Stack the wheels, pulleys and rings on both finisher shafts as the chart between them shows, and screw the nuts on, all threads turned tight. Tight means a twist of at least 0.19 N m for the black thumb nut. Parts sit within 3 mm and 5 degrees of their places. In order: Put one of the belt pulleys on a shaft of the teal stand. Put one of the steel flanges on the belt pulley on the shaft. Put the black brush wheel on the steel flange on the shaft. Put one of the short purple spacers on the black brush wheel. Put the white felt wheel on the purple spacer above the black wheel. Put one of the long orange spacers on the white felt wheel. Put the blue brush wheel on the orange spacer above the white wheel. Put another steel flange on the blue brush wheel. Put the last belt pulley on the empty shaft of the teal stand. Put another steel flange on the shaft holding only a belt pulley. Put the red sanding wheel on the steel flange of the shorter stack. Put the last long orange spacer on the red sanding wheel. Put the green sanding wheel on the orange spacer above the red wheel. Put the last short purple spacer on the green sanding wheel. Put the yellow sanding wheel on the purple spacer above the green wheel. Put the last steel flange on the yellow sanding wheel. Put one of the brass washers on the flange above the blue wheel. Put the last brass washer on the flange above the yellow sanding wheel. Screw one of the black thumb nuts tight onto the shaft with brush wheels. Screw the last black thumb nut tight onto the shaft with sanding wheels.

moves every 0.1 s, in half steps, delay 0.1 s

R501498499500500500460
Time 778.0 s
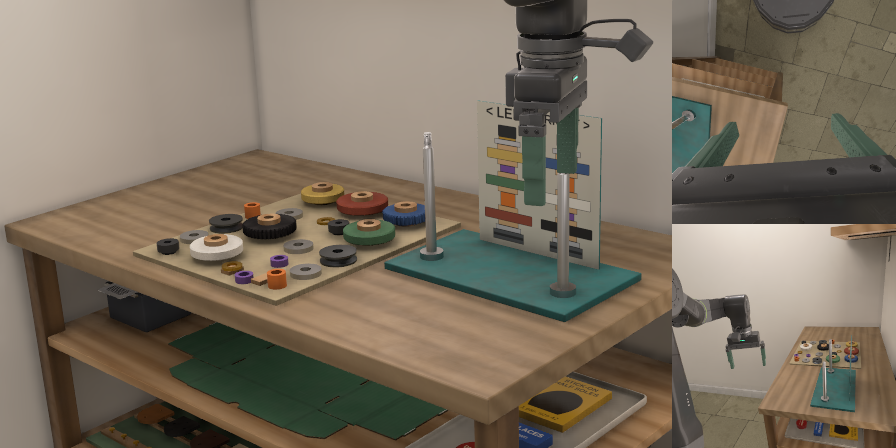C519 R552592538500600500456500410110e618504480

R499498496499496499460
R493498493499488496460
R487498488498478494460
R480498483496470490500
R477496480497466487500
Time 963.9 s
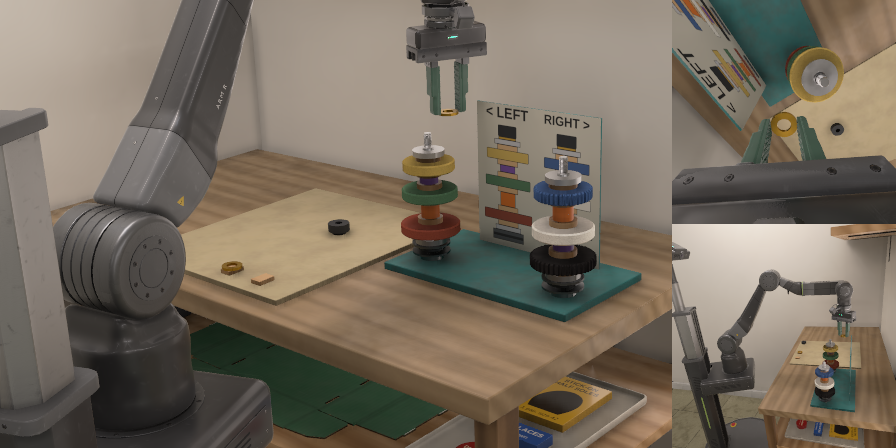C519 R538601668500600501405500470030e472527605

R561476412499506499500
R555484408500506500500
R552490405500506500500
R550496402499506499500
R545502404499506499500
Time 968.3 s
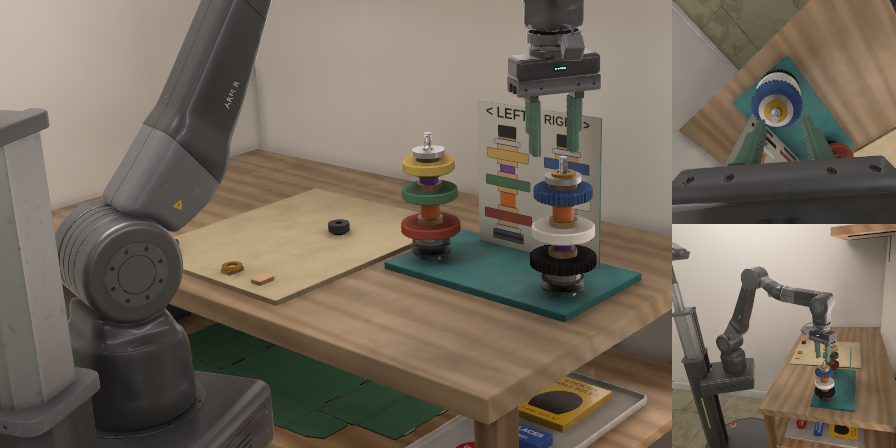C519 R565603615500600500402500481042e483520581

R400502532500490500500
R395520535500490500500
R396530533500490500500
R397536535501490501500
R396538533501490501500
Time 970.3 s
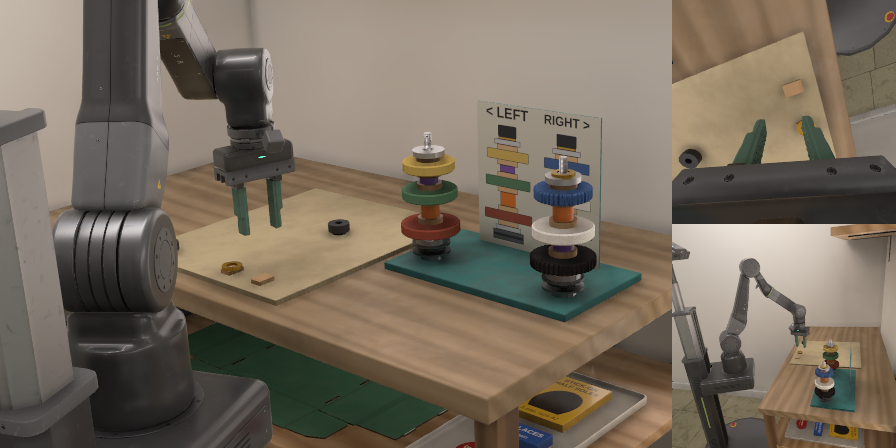C519 R461639650501600500415501448042e438511592

R444546518500494500500
R462544512
R481538506501498501500
R494522500
hold
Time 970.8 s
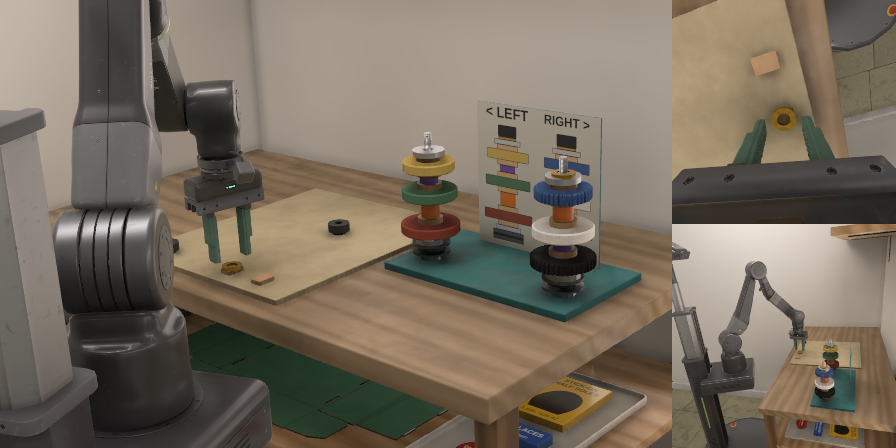C519 R451650654500600500417500444042e433516602

R500500497
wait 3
R501498499
R503498497
hold
hold
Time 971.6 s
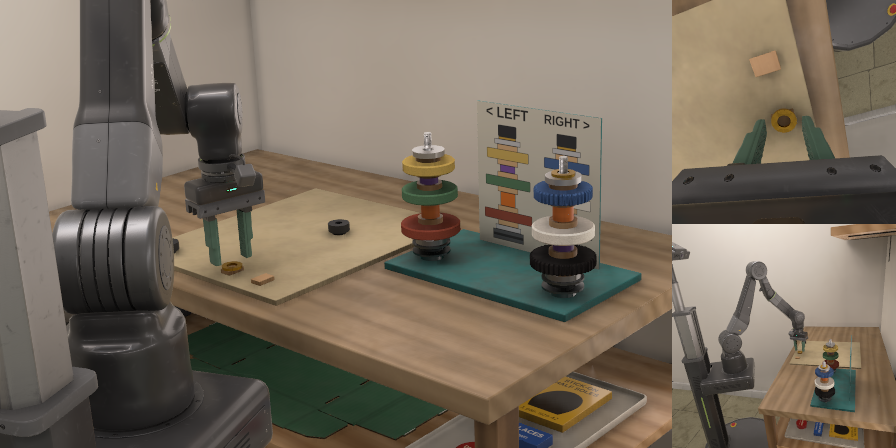C519 R451650654500600500417500444042e433516603

hold
R501504499
R501510499
R500512497
R500508497500500500480
R499504499
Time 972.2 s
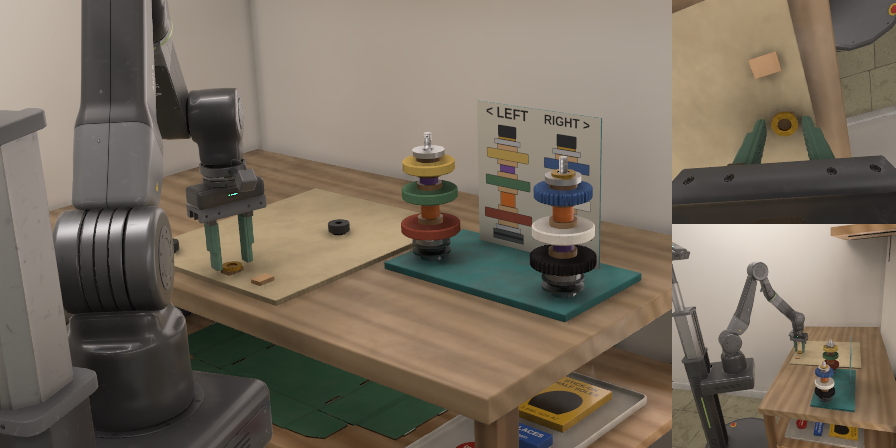C519 R451653654500600500417500444042e433517604

R500502500
hold
R500500497
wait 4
R503480497
R509456498
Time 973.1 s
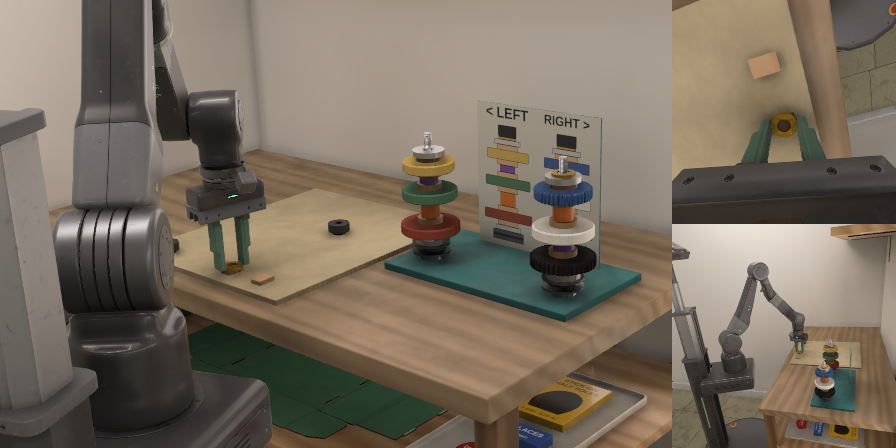C519 R451653654500600500417500444030e433517605

R531432499
R555422499
R577422499
R588428500
R594434500
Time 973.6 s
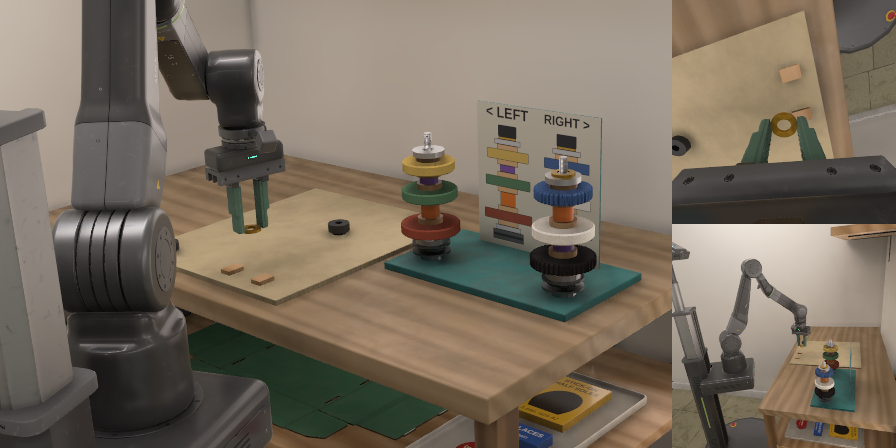C519 R462637654500600500417500444030e438511594

R594438500
R596442500
R598444502499502499500
R598446499
R596444500
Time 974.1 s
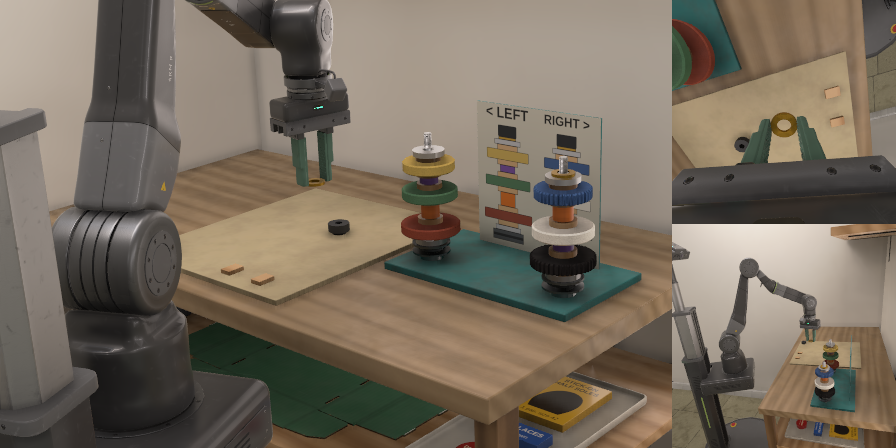C519 R487620655500600500417500445030e446510589

R595446499
R592448498
R588454500
R584458501
R578466500
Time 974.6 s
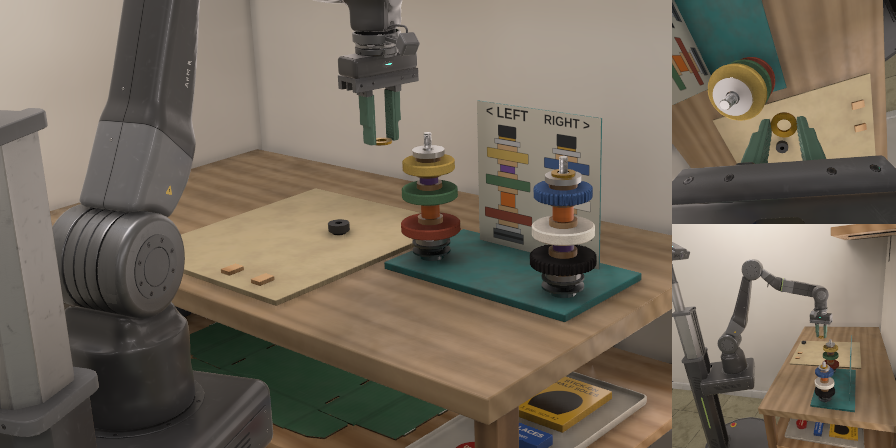C519 R513606655500600500416500445030e456513590

R569476500
R544496498
R520512498
R504512499
hold
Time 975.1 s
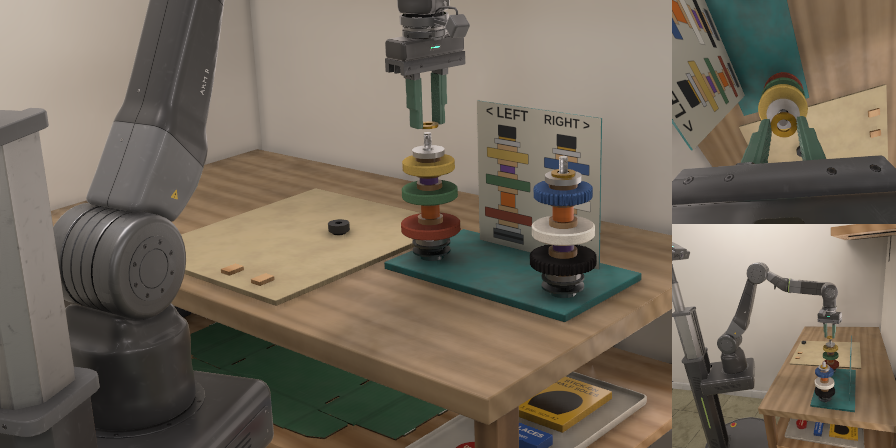C519 R528603655500600500416500445030e464517594

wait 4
R497498500
hold
R496498498
hold
hold
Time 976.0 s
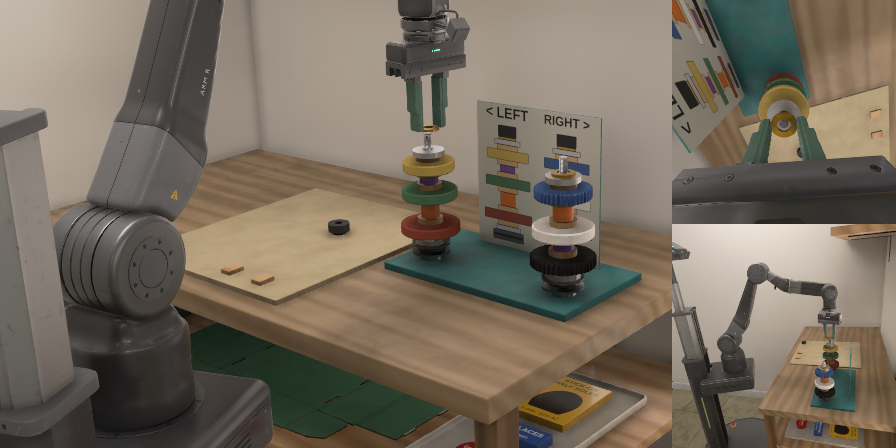C519 R528604655500600500416500445030e464517594

R497502503
R496506504
R496512501
R497516500
R499520499
